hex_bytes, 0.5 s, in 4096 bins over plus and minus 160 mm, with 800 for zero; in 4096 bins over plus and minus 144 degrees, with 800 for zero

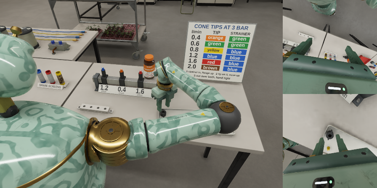R 81 616 603, -1 100 -1, 82 1 57, 39. L -482 303 513, 0 100 1, -100 0 5, 110. Base. Camera 674, -2 66 75, 100 4 0

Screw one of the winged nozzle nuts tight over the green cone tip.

7EE7FA8A6800800800A51800800800800800800000800800800
